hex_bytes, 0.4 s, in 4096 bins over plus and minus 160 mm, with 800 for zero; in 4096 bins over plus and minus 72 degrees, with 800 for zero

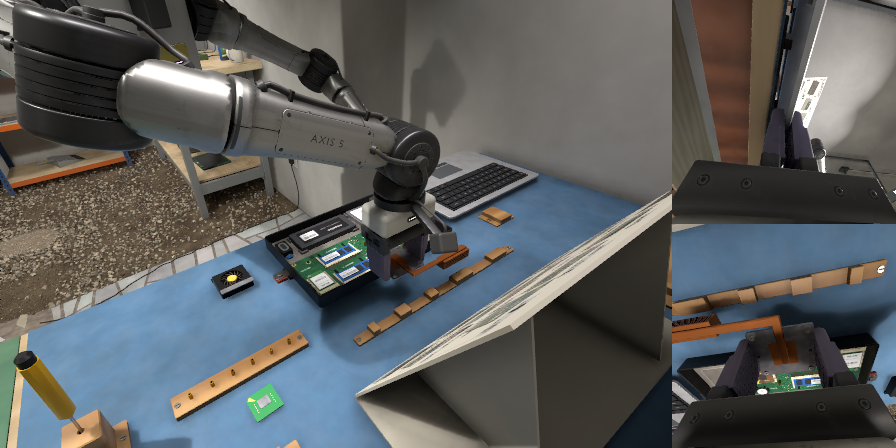R 71 344 429, 0 100 0, -83 0 -56, 59. L 219 394 877, 55 0 -83, 0 -100 0, 5. Base. Camera 406, -4 54 84, 100 7 0

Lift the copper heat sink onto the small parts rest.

9DD91C9868008008007B5800800800800800800FFF800800800
